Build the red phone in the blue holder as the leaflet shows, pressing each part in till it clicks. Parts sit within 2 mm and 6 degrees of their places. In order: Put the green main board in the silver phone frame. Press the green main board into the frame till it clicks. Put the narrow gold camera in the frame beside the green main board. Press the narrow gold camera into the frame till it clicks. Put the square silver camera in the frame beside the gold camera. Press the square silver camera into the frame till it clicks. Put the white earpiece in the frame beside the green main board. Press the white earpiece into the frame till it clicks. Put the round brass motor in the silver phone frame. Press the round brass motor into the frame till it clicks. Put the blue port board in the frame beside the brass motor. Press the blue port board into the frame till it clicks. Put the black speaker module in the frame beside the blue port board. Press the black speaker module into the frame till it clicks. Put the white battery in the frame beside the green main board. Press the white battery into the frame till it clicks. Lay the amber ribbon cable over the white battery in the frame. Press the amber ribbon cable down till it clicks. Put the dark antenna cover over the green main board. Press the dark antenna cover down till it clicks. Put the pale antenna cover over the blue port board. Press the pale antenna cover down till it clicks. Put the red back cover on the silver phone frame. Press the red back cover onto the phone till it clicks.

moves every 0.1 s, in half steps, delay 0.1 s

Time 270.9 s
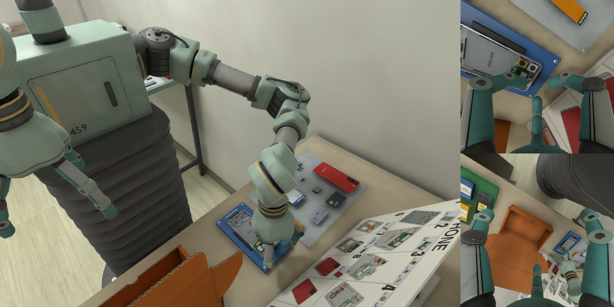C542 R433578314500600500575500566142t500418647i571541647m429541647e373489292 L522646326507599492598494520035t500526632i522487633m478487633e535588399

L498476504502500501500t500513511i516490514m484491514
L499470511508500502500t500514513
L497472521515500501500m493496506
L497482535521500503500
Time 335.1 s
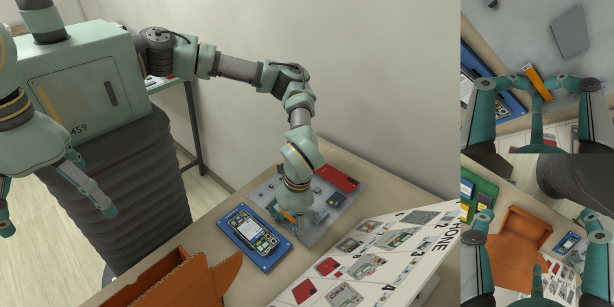C542 R433578314500600500575500566142t500418647i571541647m429541647e373489292 L535652349500600500574500567026t500521633i518490633m482489633e539584419

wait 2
Lt500495500i496502500m504503500
hold
Lt500499499i499501499m501501499
Lt500498499i497502498m503502498
L497498501t500497498i496502497m504502497
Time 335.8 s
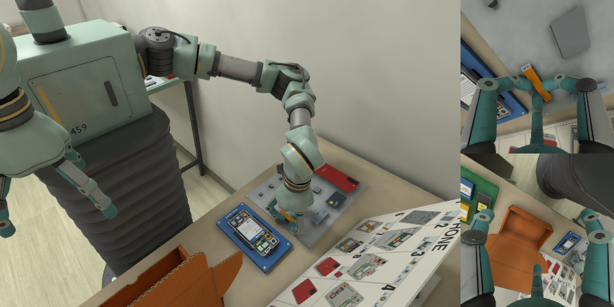C542 R433578314500600500575500566142t500418647i571541647m429541647e373489292 L535652349500600500574500567019t500517632i515491632m485491632e539584419

Li496502498
Lt500497499m502502499
hold
Lm502502499
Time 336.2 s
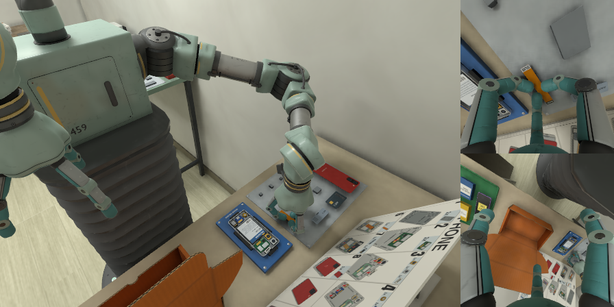C542 R433578314500600500575500566142t500418647i571541647m429541647e373489292 L535652349500600500574500567013t500515631i512492630m488492631e539584419

hold
hold
L494486499
L488474498
L473458492500504500500
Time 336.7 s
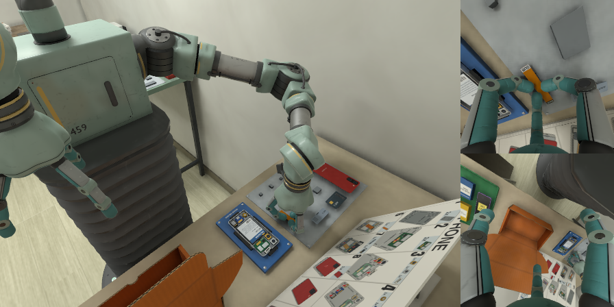C542 R433578314500600500575500566142t500418647i571541647m429541647e373489292 L535650349500600500574500567013t500515631i512492631m488493631e539583419

L454450484500506500500t500497499i498502499m502502499
L425456475500512500500
L404470468500514500500i498502499
L389492465500516500500i497503498m503502498
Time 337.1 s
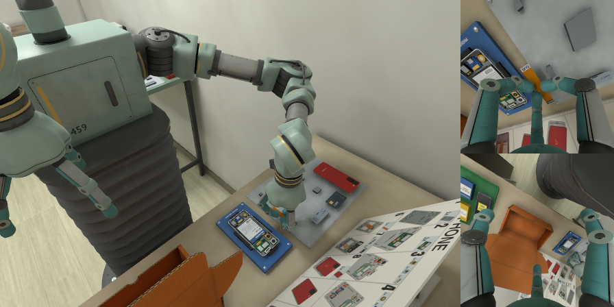C542 R433578314500600500575500566142t500418647i571541647m429541647e373489292 L525644346500600500577500563012t500515632i512492631m489493631e540581414

L391508466500516500500i498502499m502502499
L407522470500514500500t500498499m501501499
L428526477500510500500t500499499i500501500m500501500
L455518487500506500500
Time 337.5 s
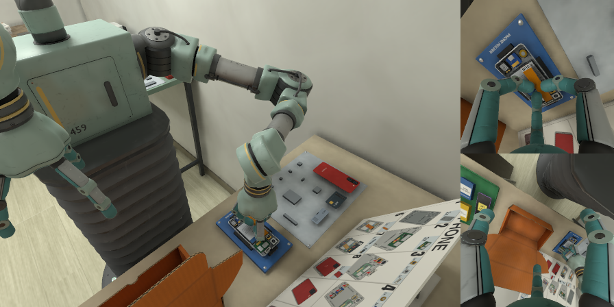C542 R433578314500600500575500566142t500418647i571541647m429541647e374489292 L511646341500600500582500557012t500515632i511492631m489493631e538584407

Lt500499500
Li501501500m499500500
Li501500501m499500501
Lt500499500
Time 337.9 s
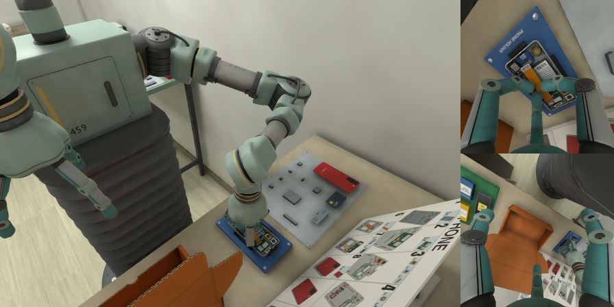C542 R433578314500600500575500566142t500418647i571541647m429541647e373489292 L506648340500600500583500556012t500515632i512492631m489492631e537586403

Lt500500499
hold
Lt500499500i500501500
L499500502
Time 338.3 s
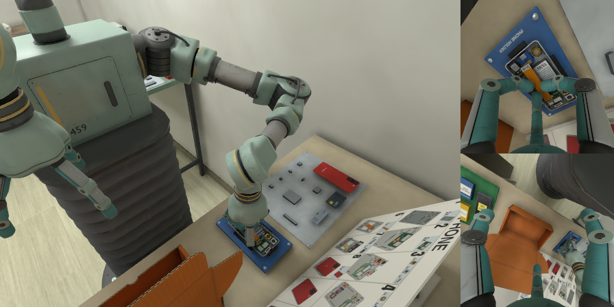C542 R433578314500600500575500566142t500418647i571541647m429541647e373489292 L506648340500600500583500556013t500515632i512492632m488492632e537586403

L501500503
Lt500500499m499500500
hold
hold
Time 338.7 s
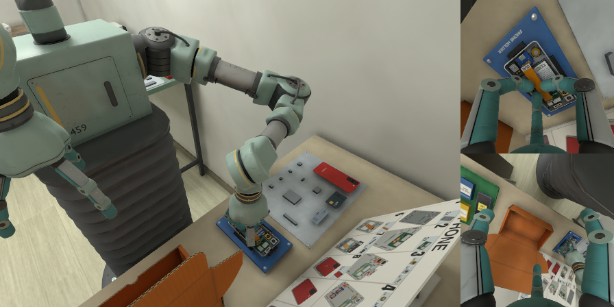C542 R433578314500600500575500566142t500418647i571541647m429541647e373489292 L507648340500600500583500556013t500515632i512492632m488492632e537586403

Lt500499500m500501500
hold
L497498501
L497502501500502500500
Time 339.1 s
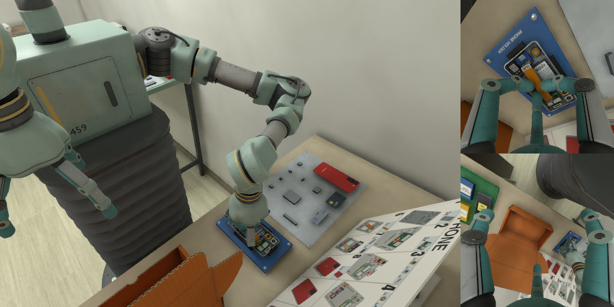C542 R433578314500600500575500566142t500418647i571541647m429541647e373489292 L507648340500600500583500556013t500515632i512493632m488493632e537586403

L497506501
L497508501
hold
hold
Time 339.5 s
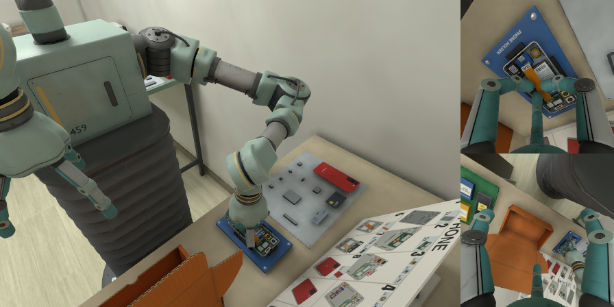C542 R433578314500600500575500566142t500418647i571541647m429541647e373489292 L507649340500600500583500555013t500515632i512493632m488493632e536587403

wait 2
Lt500501500i502499500m498499500
Lt500506500i506497500m494497500
Lt500509501i508496501m492496501
Lt500508500i507496500m493496500
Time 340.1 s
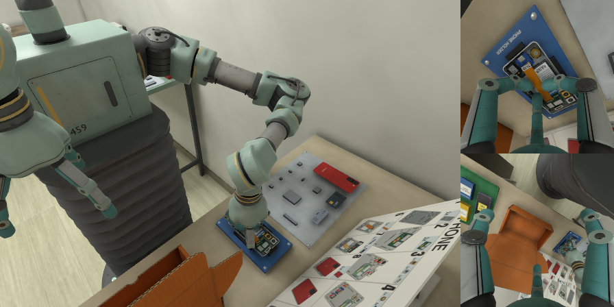C542 R433578314500600500575500566142t500418647i571541647m429541647e373489292 L507649340500600500583500555024t500520633i517490632m483490632e536587403

Lt500504500i504498500
Li502499500
hold
Lm499499501
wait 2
L497486501t500508500i507496500m491494501
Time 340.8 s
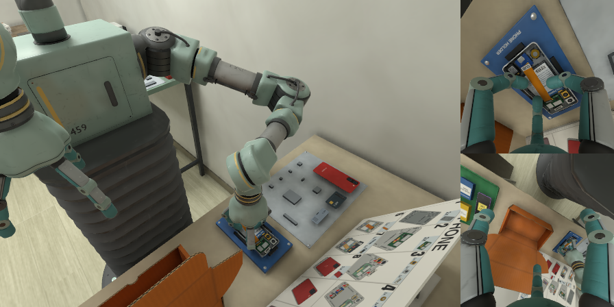C542 R433578314500600500575500566142t500418647i571541647m429541647e373489292 L507649340500600500583500555032t500524633i521488632m479489632e537587403

L497476501503500499500t500511505i515492510m481488511
L498464499504500500500t500517513i517490514m476484515
L497462501507500499500t500513512m485491512
L499466506509500500500i505497505m490494507
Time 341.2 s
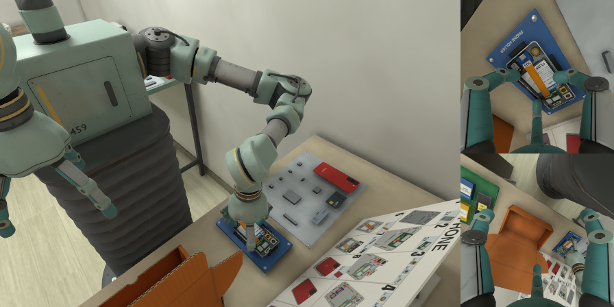C542 R433578314500600500575500566142t500418647i571541647m429541647e373489292 L507645340500600502583499555074t500542644i538478645m458475646e537584402

L499468518511500501500m502502501
L500478534511500501500m505503499
L500486550513500500500t500501500m505503499
L499496556513500500500t500501500
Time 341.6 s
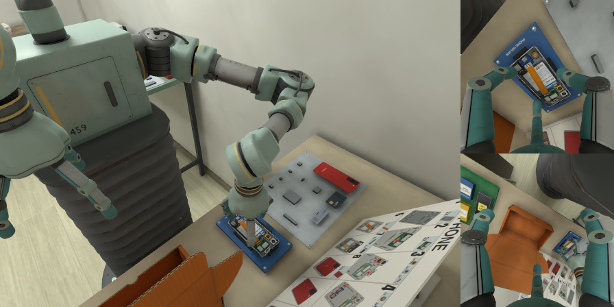C542 R433578314500600500575500566142t500418647i571541647m429541647e373489292 L507641344499600508583496555075t500544646i539477647m460477647e538581403

L497498551513500500500
L500500534
L498498517
hold
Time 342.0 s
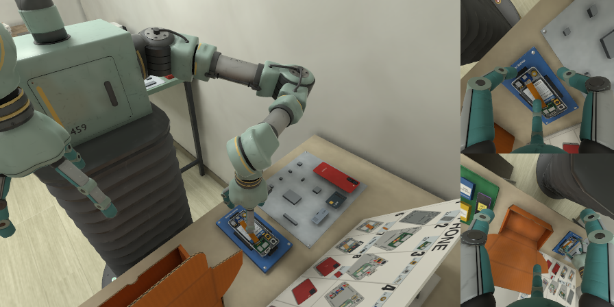C542 R433578314500600500575500566142t500418647i571541647m429541647e373489292 L507641351499599514583493555074t500545646i539477647m461477647e539580405

hold
hold
L499506502
L499514502
L498520504
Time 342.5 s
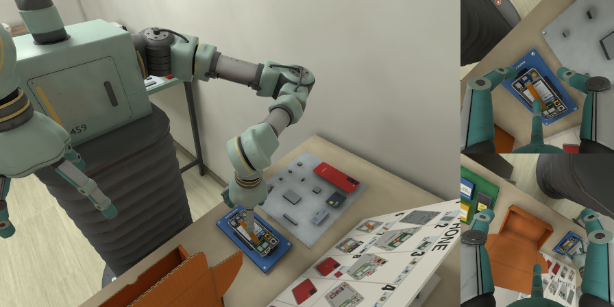C542 R433578314500600500575500566142t500418647i571541647m429541647e373489292 L507642351499599514583493555074t500545646i539477647m461477647e539581406

L498522504
L497526505
L497532510
L496536511
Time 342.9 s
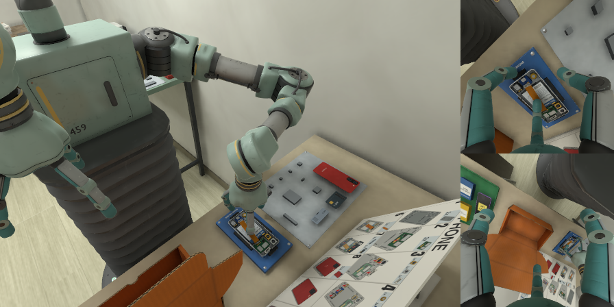C542 R433578314500600500575500566142t500418647i571541647m429541647e373489292 L507644351500599512583494555073t500545646i539477647m463478645e539582406

L498538512m498499502
Lm497498503
Lm496497505
L497518514m495497506
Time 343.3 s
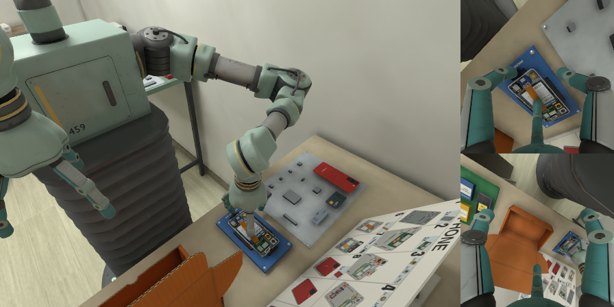C542 R432578314500600500575500566142t500418647i571541647m429541647e374489291 L507646350500600509583495555072t500545646i539477647m464479642e538583408

L496504511m494496507
L497486510m493496507
L497474505
L498476504m494496503
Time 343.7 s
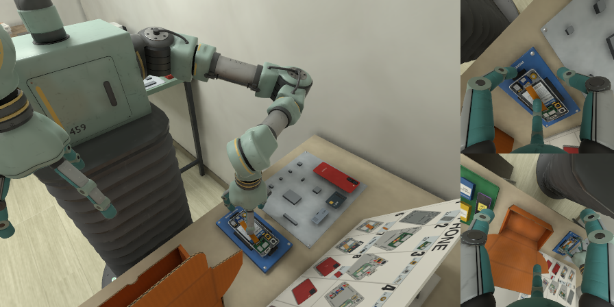C542 R433578314500600500575500566142t500418647i571541647m429541647e374489291 L507644351500599511583494555074t500545646i539477647m462478648e539583408

hold
Lm502501498
Lm504502497
hold
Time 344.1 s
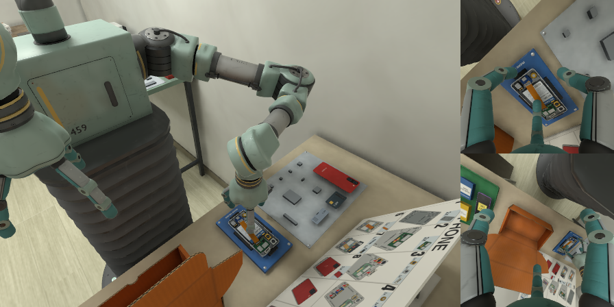C542 R433578314500600500575500566142t500418647i571541647m429541647e373489292 L507642351499599514583493555075t500545646i539477647m460477648e539580406

L497496501m501501499
hold
hold
L497496501
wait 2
L516492504500508500500t500493494i493504491m507504491
L539486508497516501500t500489490i490506487m511506487
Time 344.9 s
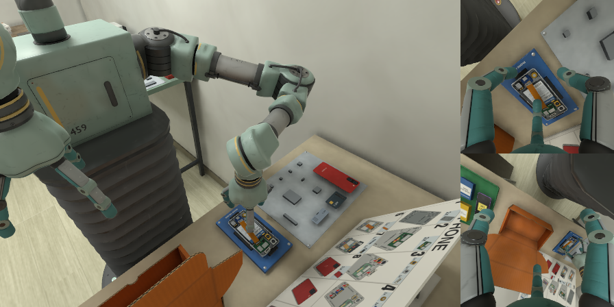C542 R433578314500600500575500566142t500418647i571541647m429541647e373489292 L507642351499599514583493555074t500545646i539477647m461477647e539580406

L574486515496528500500t500489488i492505490m508505490
L598490521493538501500t500486494i488507497m512507497
L615496527493548501500t500503502i498501497m501501497
L623496526493552501500t500504500
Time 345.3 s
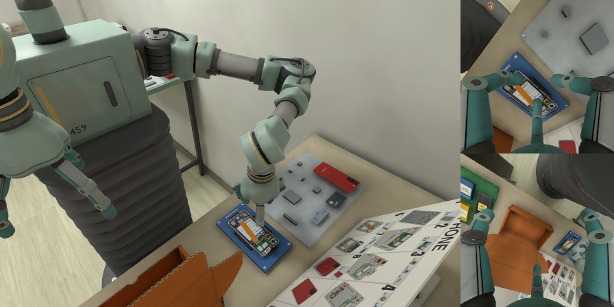C542 R433578314500600500575500566142t500418647i571541647m429541647e373489292 L516640353501599512590494544046t500530635i527484635m473485635e541576411

L625496525493554501500t500503497
L627496526492554502500
L627498526492556502500t500498498
L627498526492556502500
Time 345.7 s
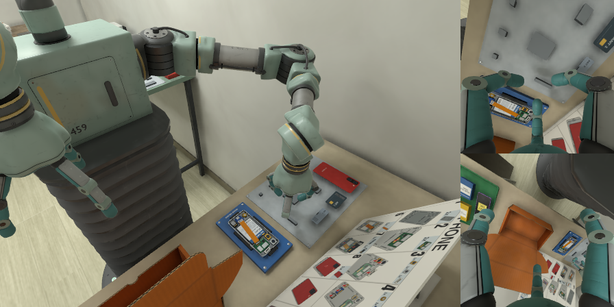C542 R433578314500600500575500566142t500418647i571541647m429541647e373489292 L540640357502600507599497511048t500532633i527484633m472484633e542571424

L623508526492556502500
L616518525494552503500
L597526519494546503500
L574528515495536502500
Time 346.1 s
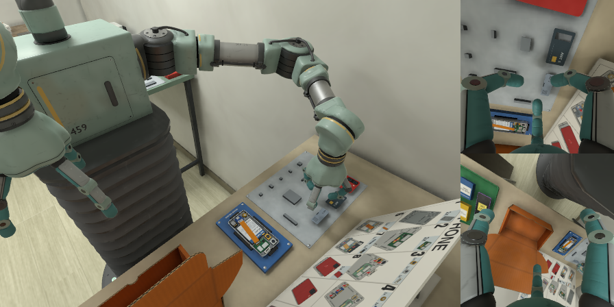C542 R433578314500600500575500566142t500418647i571541647m429541647e373489292 L558641360501600502599500484048t500532633i527484633m472484633e542570427

L543520510497524501500
L518510505
hold
hold
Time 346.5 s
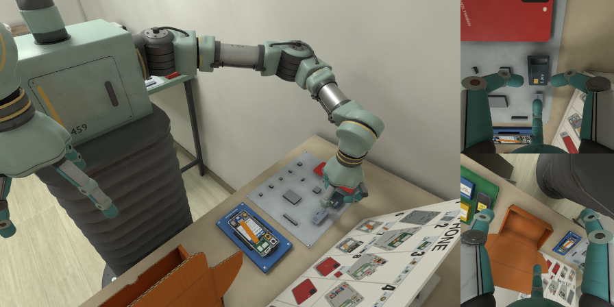C542 R433578314500600500575500566142t500418647i571541647m429541647e373489292 L569646362499600500595501468048t500532633i527484633m472484633e542571426

hold
L504510505
L510524510500498500500
L510532510
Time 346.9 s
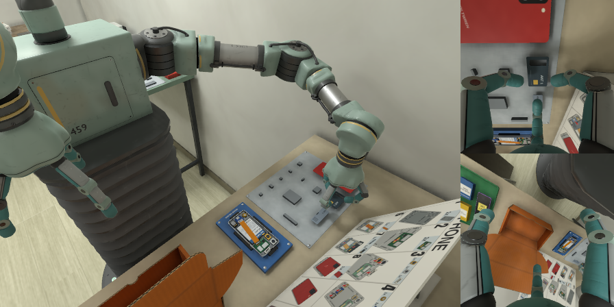C542 R433578314500600500575500566142t500418647i571541647m429541647e373489292 L569647363500600500595500468048t500532633i527484633m472484633e542572426

L505528507
L499518502
L497506501
hold
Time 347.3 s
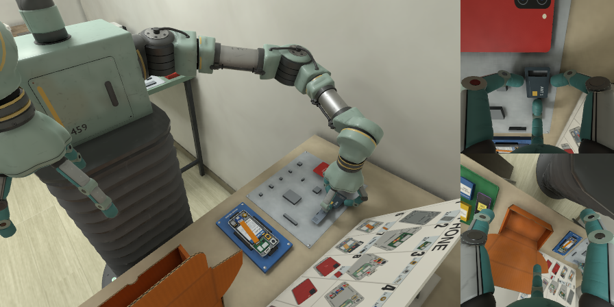C542 R433578314500600500575500566142t500418647i571541647m429541647e373489292 L570652363499600500595501468048t500532633i527484633m472484633e541574425

hold
hold
Lt500496500i496502500m504502500
hold
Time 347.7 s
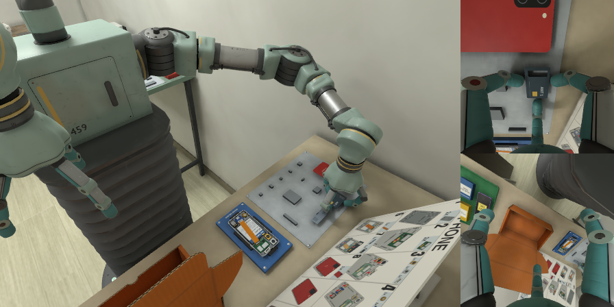C542 R433578314500600500575500566142t500418647i571541647m429541647e373489292 L570652364500600500595501468046t500531633i527485633m473485633e541574425

Li496502500m504502500
Lt500494500i496503500m504502500
Lt500498500i500501500m501500500
Lt500497498i497502498m503502498
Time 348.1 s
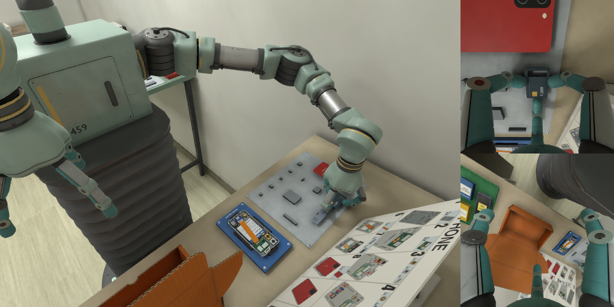C542 R433578314500600500575500566142t500418647i571541647m429541647e373489292 L570651363500600500595500468039t500527633i524486633m476486633e541574425

Lt500497497i495503497m504503497
hold
Lt500497499
Lt500498500i498502500m501500500
Lm502500500
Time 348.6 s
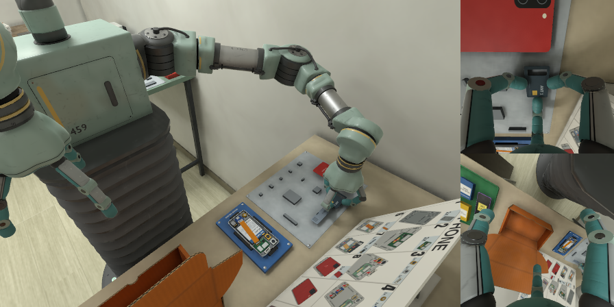C542 R433578314500600500575500566142t500418647i571541647m429541647e373489292 L570651364500600500595500468034t500525632i522486632m479488631e541574425

Li498503499
hold
L494490499
L489476496
L472460485t500497499i496503499m503502499
L448446469i498502499m502501499
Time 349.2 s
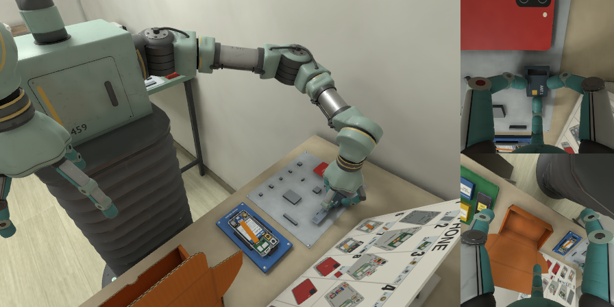C542 R433578314500600500575500566142t500418647i571541647m429541647e374489292 L569649363500600500595501468034t500525632i522487632m479488632e541573426

L418452450
L394468435i497502499e502490467
L381484426e501500453
L375494425e500504438
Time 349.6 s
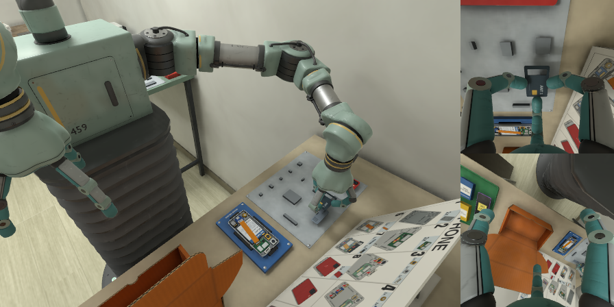C542 R433578314500600500575500566142t500418647i571541647m429541647e373489292 L557643355500600500595500468034t500525632i522487632m479488632e542571424

L373496424
L371496423
L373500424
L375504425
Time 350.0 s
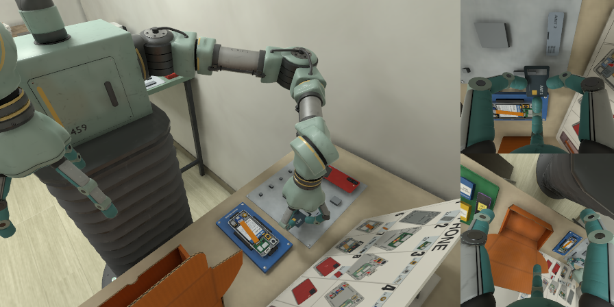C542 R433578314500600500575500566142t500418647i571541647m429541647e373489292 L534643341500600500595500468034t500525632i522486632m479488632e541572410

L389514432
L407524445
L436526463
hold
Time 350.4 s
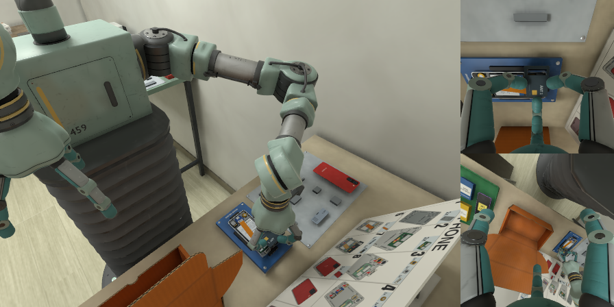C542 R433578314500600500575500566142t500418647i571541647m429541647e373489292 L517647331500600501595500468034t500525632i522486632m479488632e538576397

L487506495
hold
hold
hold
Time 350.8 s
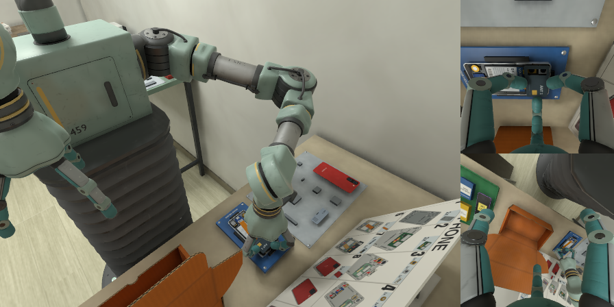C542 R433578314500600500575500566142t500418647i571541647m429541647e373489292 L516648330500600500595500468034t500525632i522486632m479488632e537577396

hold
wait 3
L498502499
L496504498500502500500
L496506498
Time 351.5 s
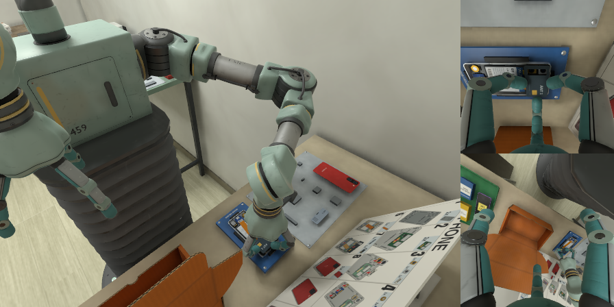C542 R433578314500600500575500566142t500418647i571541647m429541647e373489292 L516648330500600500595501468034t500525632i522486632m479488632e537577396

L498506499
hold
L497500501
hold
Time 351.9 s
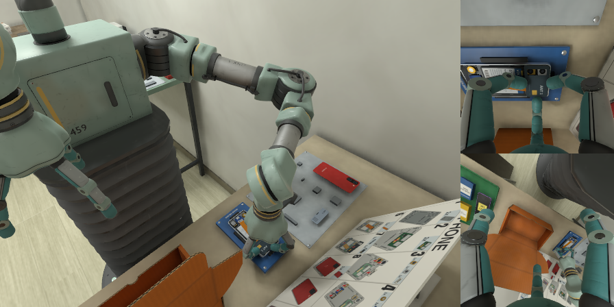C542 R433578314500600500575500566142t500418647i571541647m429541647e373489292 L516649330499600500595501468034t500525632i522486632m479487632e537578396

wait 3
Lt500499500i499502499m500501500
Lt500504500i503500500m497498500
Lt500506501i505498501m495497501
Lt500506501i505498501m495497501
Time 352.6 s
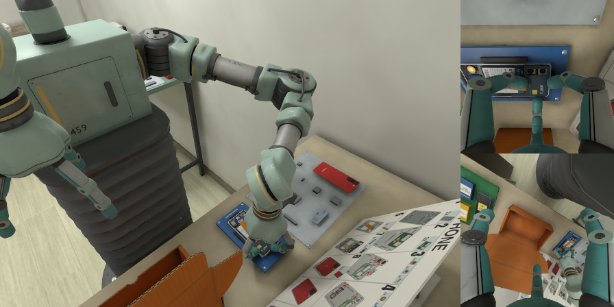C542 R433578314500600500575500566142t500418647i571541647m429541647e373489292 L516649330499600500595501468037t500527632i523487632m477487632e537578396

L499498502t500504500
hold
hold
hold
L497486501t500502502i504497504m496498504
